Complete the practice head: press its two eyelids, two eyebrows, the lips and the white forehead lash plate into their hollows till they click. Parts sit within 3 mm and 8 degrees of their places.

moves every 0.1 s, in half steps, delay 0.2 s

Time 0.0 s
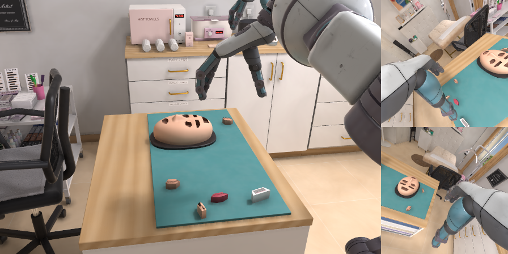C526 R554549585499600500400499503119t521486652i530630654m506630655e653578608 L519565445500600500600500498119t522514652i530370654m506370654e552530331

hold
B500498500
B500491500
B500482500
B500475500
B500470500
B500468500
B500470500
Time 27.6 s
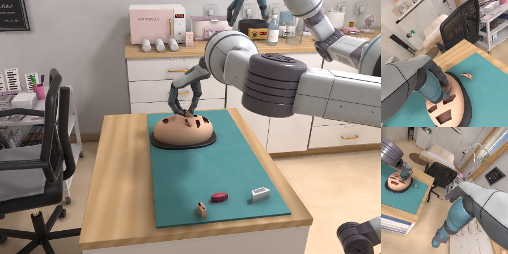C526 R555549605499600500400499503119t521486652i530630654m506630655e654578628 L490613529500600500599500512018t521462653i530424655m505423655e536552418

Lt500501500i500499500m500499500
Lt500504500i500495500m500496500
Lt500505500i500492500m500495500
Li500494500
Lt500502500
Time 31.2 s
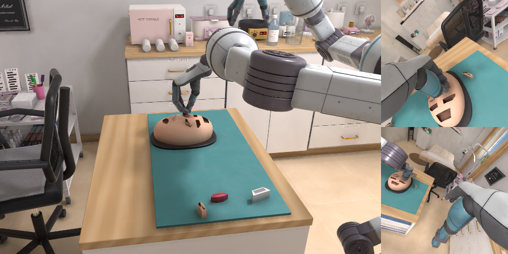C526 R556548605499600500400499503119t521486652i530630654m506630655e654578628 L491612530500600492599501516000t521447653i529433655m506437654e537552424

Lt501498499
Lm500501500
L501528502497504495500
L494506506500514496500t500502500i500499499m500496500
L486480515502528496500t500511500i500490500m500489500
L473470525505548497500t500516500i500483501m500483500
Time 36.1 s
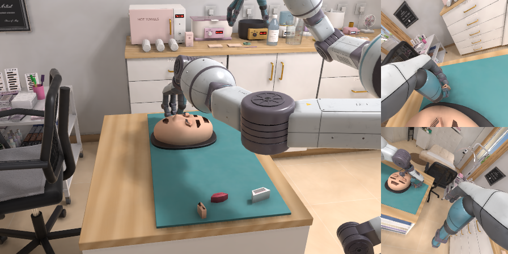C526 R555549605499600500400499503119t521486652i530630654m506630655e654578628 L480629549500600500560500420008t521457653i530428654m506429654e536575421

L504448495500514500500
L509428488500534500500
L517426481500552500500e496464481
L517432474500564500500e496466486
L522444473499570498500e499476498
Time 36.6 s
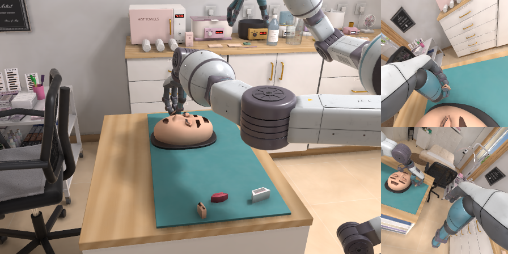C526 R555549605499600500400499503119t521486652i530630654m506630655e654578628 L481619548500600500547500411008t521457653i530428654m505430655e535569419

L524460474501574497500e501476506
L523468475501574497500e502470520
L522472473499574498500e505470532
L524478474499574498500e506484545
L523480475499574498500e512494551
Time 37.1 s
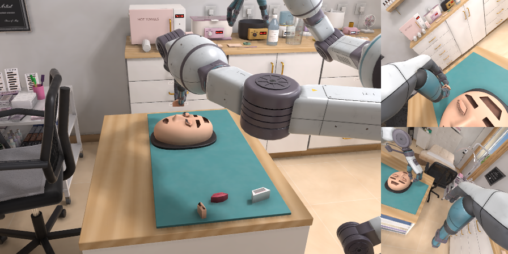C526 R555549605499600500400499503119t521486652i530630654m506630655e654578628 L487607541499600500487500401008t521457653i530428654m505430655e535562420

L523488475499574498500e513496562
L523492472497576499500e516482567
L523494472497576499500e520478569
L524496474497574499500e520484574
L523498475497572499500e521492576
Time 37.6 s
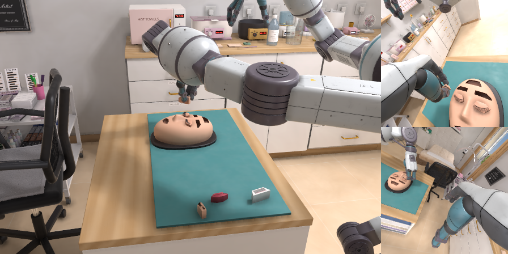C526 R555549605500600500400500503119t521486652i530630654m506630655e654578628 L493603534499600501429500430008t521457653i530428654m505430655e538559433

L522502478496566500500e523494563
L518506480496558500500e520494553
L515510482496546500500e515490538
L511514487496536500500e513490527
L507514491497524499500e510492517
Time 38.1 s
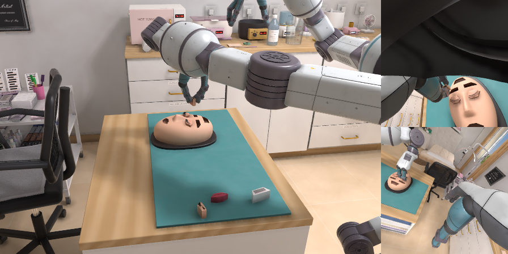C526 R555549605499600500400499503119t521486652i530630654m506630655e654578628 L498603529499600501402499479008t521457653i530428654m505430655e543557446

L504514495497512499500
L501508497498506501500
L502504499
L502502499500500500500
L500500500
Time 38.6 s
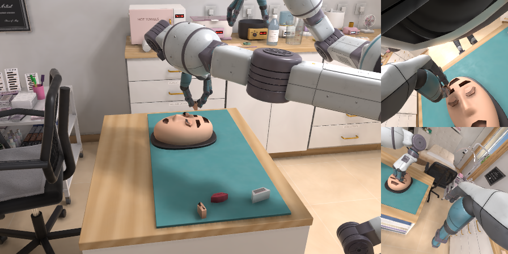C526 R555549605499600500400499503119t521486652i530630654m506630655e654578628 L499605527499600500400499494008t521457653i530428654m505430655e543556448

hold
hold
hold
hold
L499506498
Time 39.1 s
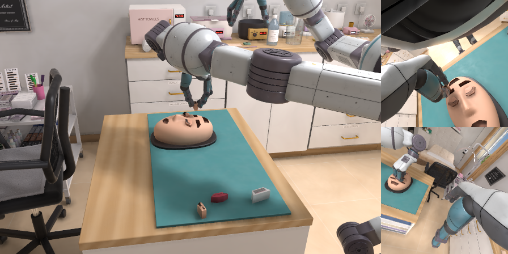C526 R555549605499600500400499503119t521486652i530630654m506630655e654578628 L499605527499600500400499494008t521457653i530428654m505430655e543556448

L500510496
L500512496500502500500
L498510497
L500512500
L500512500
L500512500
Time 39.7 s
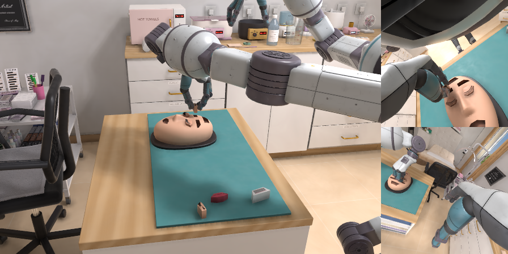C526 R555549605499600500400499503119t521486652i530630654m506630655e654578628 L499608526499600500400499495008t521457653i530428654m505430655e543558447

L500512500
L500512500
L500512500
L500512500
L500512500
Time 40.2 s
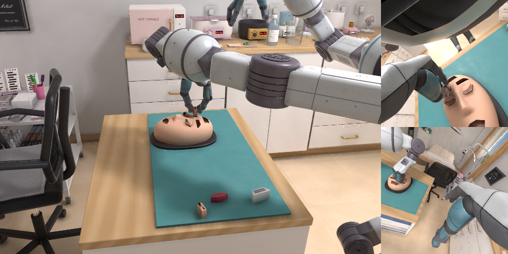C526 R555549605499600500400499503119t521486652i530630654m506630655e654578628 L499611526499600500400499495008t521457653i530428654m505430655e543560447

L500514500
L500512500
L500512500
L497514499
L498500501t500490497i499508497m501506497
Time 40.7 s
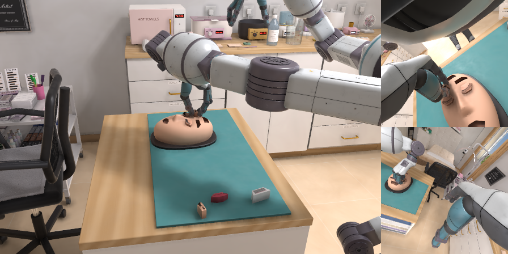C526 R555549605499600500400499503119t521486652i530630654m506630655e654578628 L499614527499600500400499495008t522457653i530428655m505429655e543561446

L498500501
hold
hold
hold
hold
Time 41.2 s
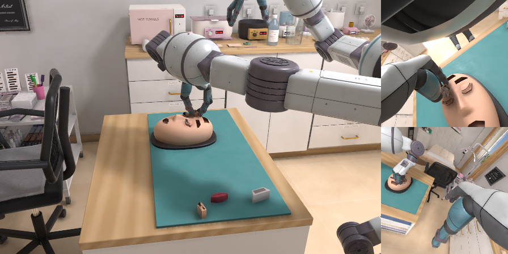C526 R555549605499600500400499503119t521486652i530630654m506630655e654578628 L499614527499600500400499495008t521457652i529428654m506429655e542561446

Lt500491498i500507498m500505498
Lt500496499i500503499m500502499
Lt500501500i500499500m500499500
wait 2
Lt500502500i500500499m500500499
Lt500504500i500498499m500498499
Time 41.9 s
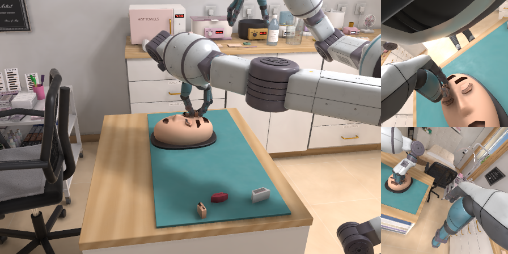C526 R555549605499600500400499503119t521486652i530630654m506630655e654578628 L499614527499600500400499495010t521457652i529426655m506427655e543561446

Lt500508501i500495500m500494500
Lt500510501i500494500m500492499
Lt500512502i500497501m500495500
Lt500512502
L495500499t499513502m500501500
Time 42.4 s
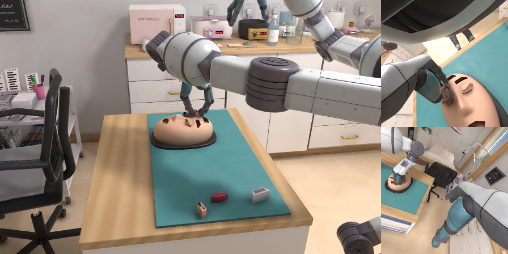C526 R555549605499600500400499503119t521486652i530630654m506630655e654578628 L499614527499600500400499495017t522458652i529421654m506421654e543562446

L492498498t499514502m500501500
L492494498t499515503
L493490500t498515503
L492488502495496499500t498516503
L493492504485492497500e525488562
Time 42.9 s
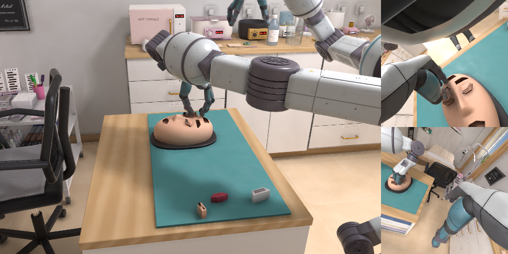C526 R555549605499600500400499503119t521486652i530630654m506630655e654578628 L499613527499600500400499495020t523461652i529421655m506420654e543561447

L497494506479490496500t500499500e539478586
L497490506483492498500t501490499
Lt501489499
hold
L498500497
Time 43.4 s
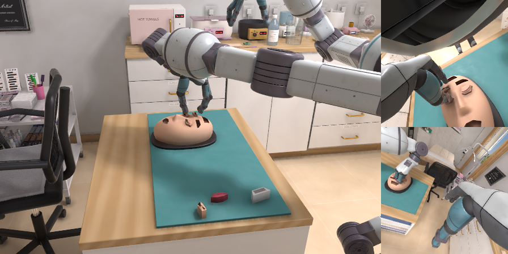C526 R555549606499600500400500503119t521486652i530630654m506630655e654578628 L498610527502599489401501488028t521469654i529421655m506420654e550558462

hold
Lt500499500
hold
hold
Lt500497500i500504500m500502500
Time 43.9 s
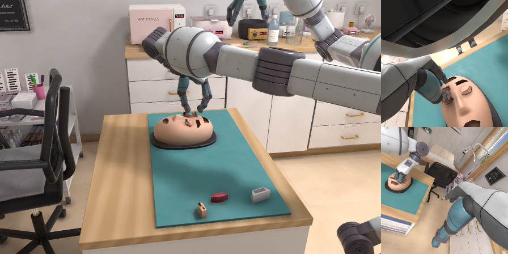C526 R555549605499600500400499503119t521486652i530630654m506630655e654578628 L498610527502599489401500488023t522464654i529421655m506420654e550558461

Lt500494500i500506500m500505500
Lt500494499i500506499
Lt500494499i500507499m500505500
Lt500495500i500506500m500505500
Lm500505500
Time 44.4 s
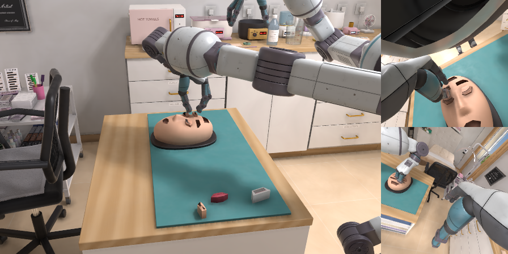C526 R555549605499600500400499503119t521486652i530630654m506630655e654578628 L498610527502599489401500489012t522458653i529427655m506425654e550558461

Lt499497500i500505500m500505500
L500494500t499495500i500505500m500505500e502486499
L502486499t500495500m500505500
L501478497t500495500m500504500
L501478497t500497499i500503499m500501500
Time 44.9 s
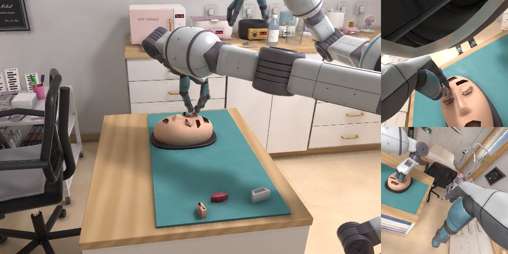C526 R555549605499600500400500503119t521486652i530630654m506630655e654578628 L498609527502599488401500489000t521452653i529434655m506432655e550556461

L499484498t501493498i500505498m500502499e504486502
L500488500t500497499i500503499e505484501
L500490500t501496499i500503499
L502492499
L499496498
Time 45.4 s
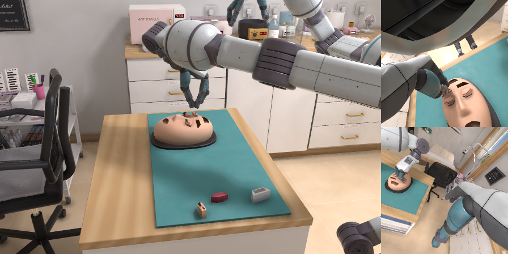C526 R555549605499600500400499503119t521486652i530630654m506630655e654578628 L498605527501599489401500489000t521450653i530435655m506436654e550552461

L499498498i500503499
hold
hold
L500502500498500501500
Lt500500499i500499499m500497500
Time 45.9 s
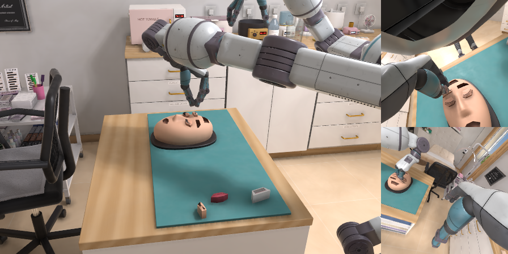C526 R555549605499600500400499503119t521486652i530630654m506630655e654578628 L498604526502599489401500489000t521450653i530435655m506436654e550552461

L501502502t500507500i500490501m500490501
Lt500513500i500487500m500486501
Li500488500m500488501
Lt500508500m500493500
hold
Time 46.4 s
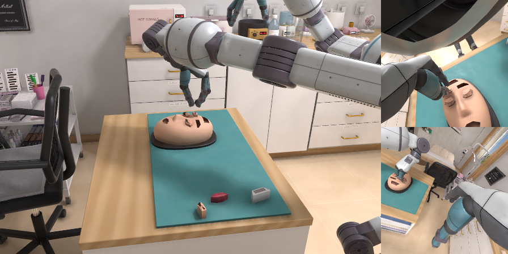C526 R555549605499600500400499503119t521486652i530630654m506630655e654578628 L498604526501599488401500489012t521458653i530425655m506425654e550552461

hold
L503500498 B501499500
L509500495 B504498500
L511500491 B506497500
L515502489 B509495500
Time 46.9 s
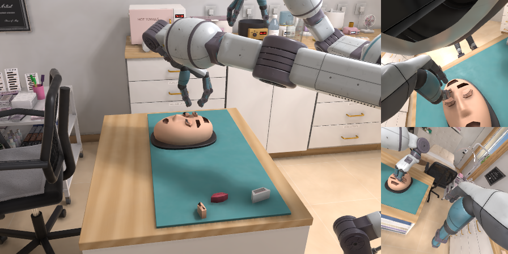C526 R555549605499600500400499503119t521486652i530630654m506630655e653578628 L498604526501599488401500488022t521463653i530421655m506421654e549551459

L518502487 B511494500
L524500486 B513493500
L526500485 B513493500
L526498485e486476453 B514493500
L526498485e491476457 B513493500
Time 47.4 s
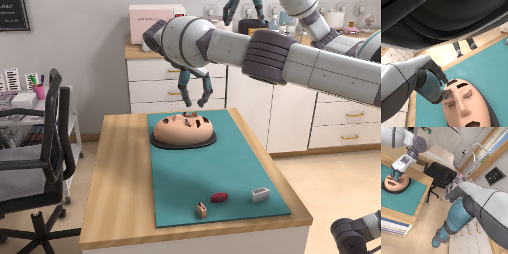C526 R550549608499600500400499503119t521486652i530630654m506630655e648578631 L498605526501599488401499489022t521463653i530421655m506421654e538546449

L526500485 B513493500
L524502486 B512493500
L519500489 B510495500
L514498492 B508496500
L510498494 B505497500
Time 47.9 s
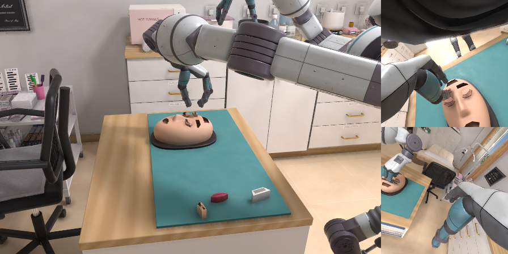C526 R543549612499600500400499503119t521486652i530630654m506630655e642578635 L498605526501599488401499489022t521463653i530421655m506421654e530541443

L507498496
hold
hold
hold
hold
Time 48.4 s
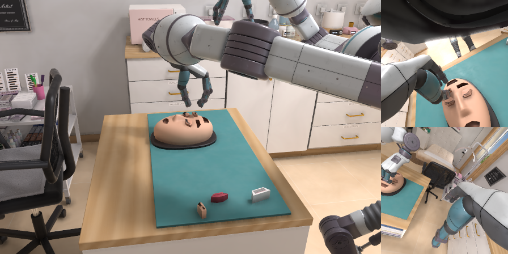C526 R542549613499600500400499503119t521486652i530630654m506630655e640578635 L498604526501599488401500489022t521463653i530421655m506421654e528541442

hold
hold
hold
L493506509492496498500t500499500i500501500m500501500e503520528
L486512515485492497500t500496500i500505500m500504500e506542554
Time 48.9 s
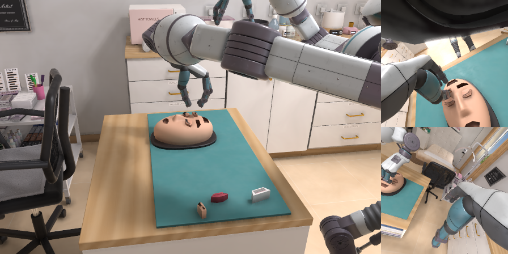C526 R542549613499600500400499503119t521486652i530630654m506630655e640578635 L498604526501599488401500489022t521463653i530421655m506421654e528541442

L489516516485494497500t500495500i500506500m500505500e508544546
L495512507i500506500m500505500e502528520
L500510500t500496500i500506500m500505500e499518498
L501508497t500496500i500506500m500505500e498518492
L502510499t500496500i500506500m500505500e497516495
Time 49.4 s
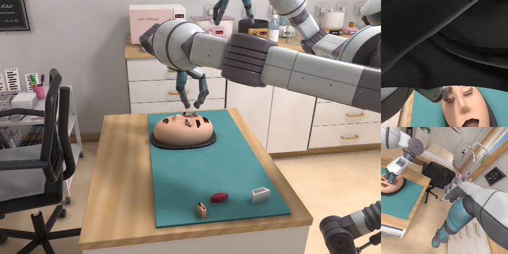C526 R542549613499600500400499503119t521486652i530630654m506630655e640578636 L496607528503598480401500485010t521458653i530428655m506427655e529549450

L498510501t500496500i500506500m500505500e498518497
L500516500500500500500t500496500m500505500e495526496
L500514500t500496500m500504500
L500518500t500496500
L500520500t500499500i500502499
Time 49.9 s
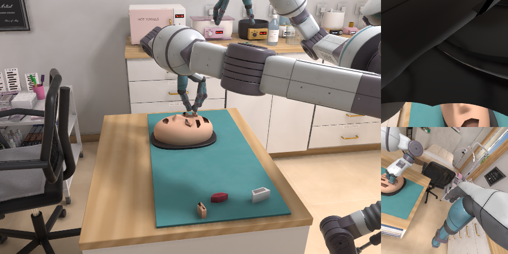C526 R542549613499600500400499503119t521486652i530630654m506630655e640578635 L496610528503598480401500485000t522452653i530435655m506434655e528554449

L500520500t500495498i500504498m500502499
L498524501m500502499
L496528500t500496499i500502499
L496530500e497522495
L495532499
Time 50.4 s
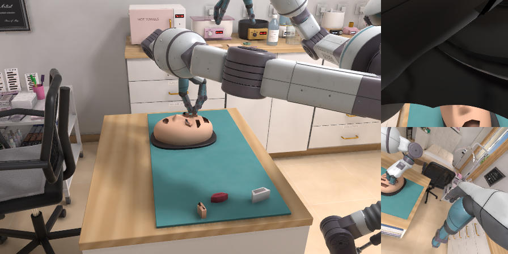C526 R542548613499600500400499503119t521486652i530630654m506630655e640578635 L497611528503598480401500485000t521451653i530437654m506437654e528555449

Lt501497499
Lm500499501
Li499500500
L494524497t500497499i500499500
L496494486t500501499i500495501m500494501
L498462469t500509500i500487502m500489501
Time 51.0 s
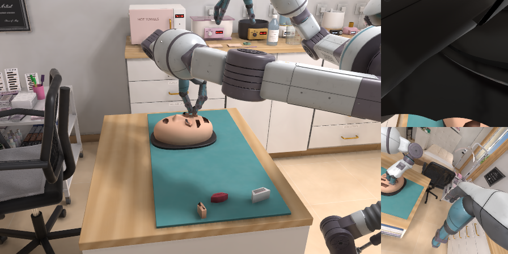C526 R542548613499600500400499503119t521486652i530630654m506630655e640578635 L497612528504598480401500485000t521452653i530438654m506438653e528557449

L502446432503498501500t500514501i500483502m500484501e481462404
L504450396507496500500i500486500m500486500e476464364
L503472371508494502500e476478340
L500494366507494500500t501502500e486490339
L500506366506494499500e495502345
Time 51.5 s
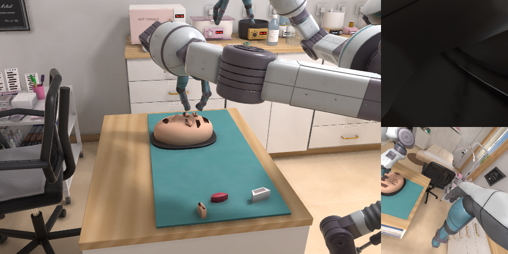C526 R542549613499600500400499503119t521486652i530630654m506630655e640578635 L497602509502599483402499483024t521465654i530420655m506420654e523550424

L500510366506494499500e506504348
L502514365507494500500e513510353
L501518363507496500500e520514363
L500522366506496499500e529516367
L499524368506494499500e535520373
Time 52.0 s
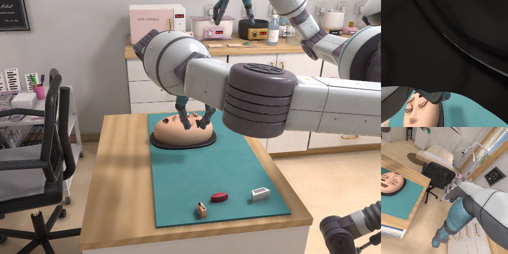C526 R542549613499600499400499503119t521486652i530630654m506630655e640578635 L497605476501599490402498478026t522465653i530419655m506419654e524551385

L499530368506494499500e540520379
L500530370507496500500e544524386
L501532374505496501500e548518396
L500534382504496500500e550524403
L499532399504496500500e543520424
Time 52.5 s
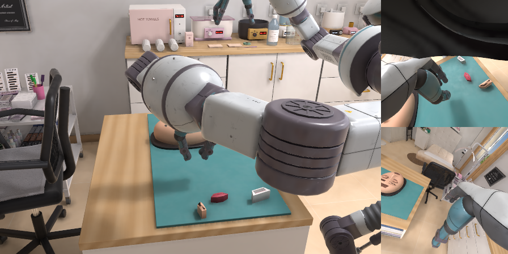C526 R542549613499600500400499503119t521486652i530630654m506630655e640578635 L497613443500600496403499474026t522465653i530419655m506419654e535556355

L501530418504496500500e538518438
L500526440e527514459
L500522456e519512473
L500520472500500500500e511506484
L500516484e509506488
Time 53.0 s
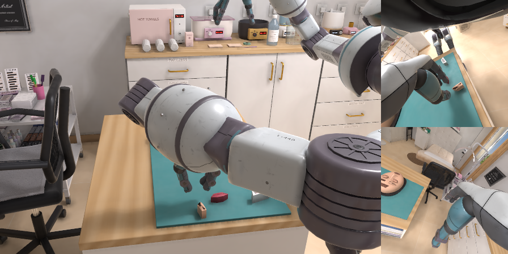C526 R542549613499600500400499503119t521486652i530630654m506630655e640578635 L497620423500600500404500471026t522465653i530419655m506419654e544561340

L500510493e502502496
Le500502500
hold
hold
hold
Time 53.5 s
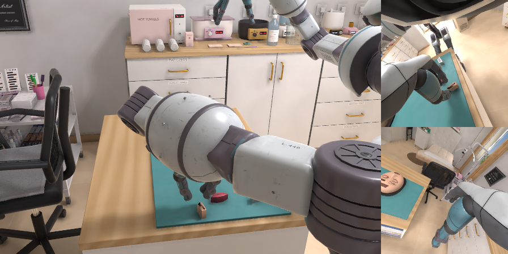C526 R542549613499600500400499503119t521486652i530630654m506630655e640578635 L497622421500600500404500471026t522465653i530419655m506419654e545562338

hold
L506504490500496500500
L513508479500494500500
L517516474500492500500
L515522478503494501500
L510526485502496499500
L505524493500498500500
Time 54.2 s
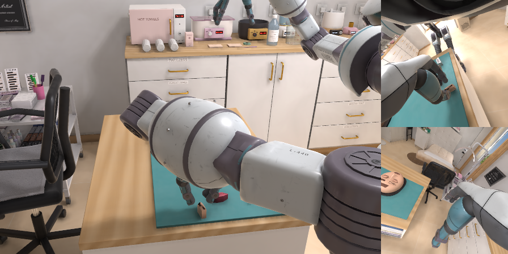C526 R542549613499600500400499503119t521486652i530630654m506630655e640578635 L500624417500600500406500467026t522465653i530419655m506419654e549563333

L502516499
L500510500
hold
hold
hold
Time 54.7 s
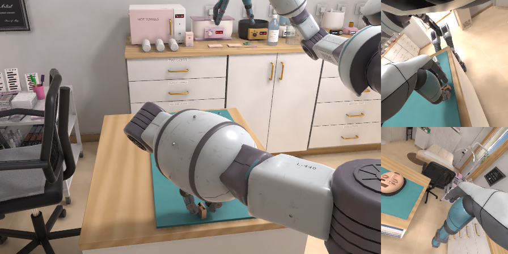C526 R542549613499600500400499503119t521486652i530630654m506630655e640578635 L501629416500600500406500466026t522465653i530419655m506419654e549565333

L500502500t500495500i500504500m500503500e500494500
L500504500t500494500i500505500m500504500
Lt500494500i500505500m500504500
Lt500495500i500505500m500504500
Lt500495500i500505500m500504500
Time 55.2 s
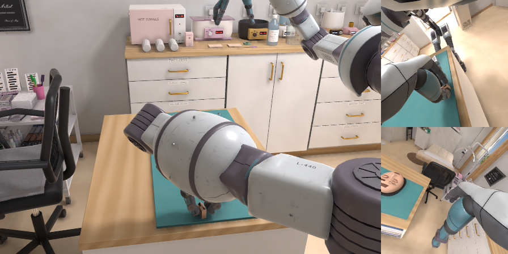C526 R542549613499600500400499503119t521486652i530630654m506630655e640578635 L501629416500600500406500466016t522460654i530423655m506423654e549565333

Lt500495500i500505500m500504500
Lt500499500m500504500
Lt500496499m500500499
Lt500491497i499505498m500501499
Lt501486495i499508497m500502498
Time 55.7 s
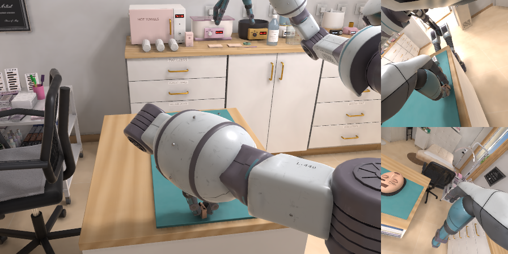C526 R542549613499600500400499503119t521486652i530630654m506630655e640578635 L501629416500600500406500466010t522457654i530427655m506426655e549565333

Lm500504499
Lt502487496i500509497m500505499
hold
Lm500505498
L499496503500498500500t501487496
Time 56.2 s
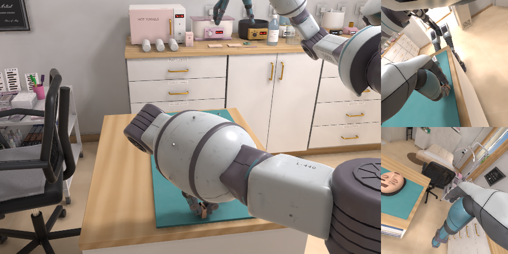C526 R542549613499600500400499503119t521486652i530630654m506630655e640578635 L501629415500600500406500466008t521455653i530427655m506426655e549565333

L500480512500490500500
L500462523500480500500
L501450546500462500500e502476499
L500450567500444500500e506478494
L501456581502432499500e506480494
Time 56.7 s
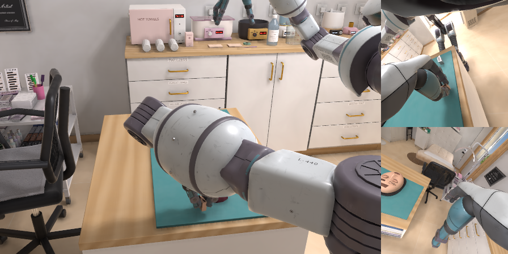C526 R542549613499600500400499503119t521486652i530630654m506630655e640578635 L501623420500600500412499453008t522455653i530428655m506426654e549562332

L501464585502426499500e510484489
L500468586503426501500e512478488
L500470586503426501500e509474492
L501474588503426501500e507472496
L501476588503426501500e504460502
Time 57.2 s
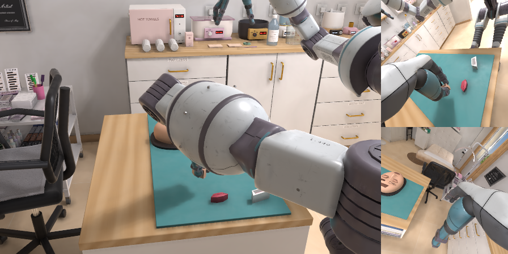C526 R542549613499600500400499503119t521486652i530630654m506630655e640578635 L500614441500600499456499410008t522455653i530428655m505426654e551556332

L502480587503426501500
L500482583502428503500
L502486578502434503500e493432527
L502484575502438503500
L502486571501440502500
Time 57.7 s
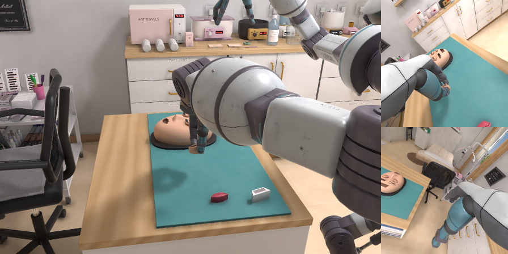C526 R542549613500600500400500503119t521486652i530630654m506630655e640578635 L500609462501600499517498401008t522455653i530428655m505426654e549543336

L501488569501442502500
L500490567501444502500e473462557
L500492572501440502500e459502561
L499492577499436503500e451506578
L499492582499430503500
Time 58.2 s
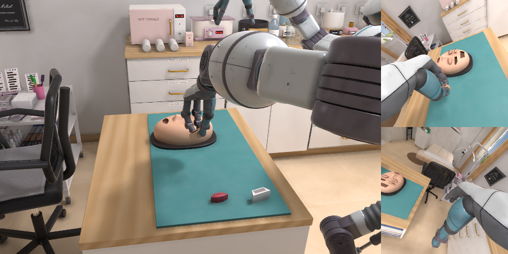C526 R542549613500600500400500503119t521486652i530630654m506630655e640578635 L501605480501600499564498423008t522455653i530428655m505426654e543531350

L501490588499428503500
L502492590499428503500e459458640
L501496588498430504500
L499498577498436504500
L501502564498444504500
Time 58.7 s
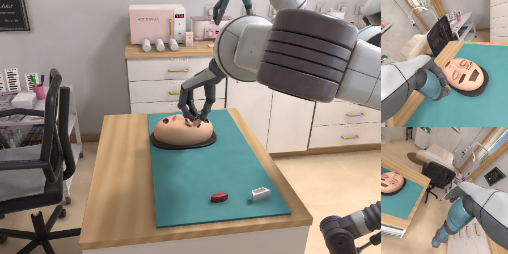C526 R542549613500600500400500503119t521486652i530630654m506630655e640578635 L500603501501600500596499474008t522455653i530428655m505426654e532524380

L500504551498456504500e489488604
L502506538498466501500e495490582
L500508528498476501500
L500508516498486501500
L501508509499494503500
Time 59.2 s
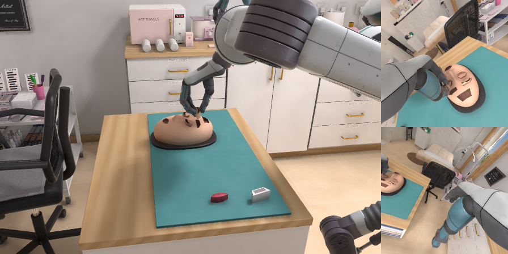C526 R542549613500600500400500503119t521486652i530630654m506630655e640578635 L500604513501600499599499510008t522455653i530428655m505426654e529522404

L499504503
L500502500500500500500
hold
hold
hold
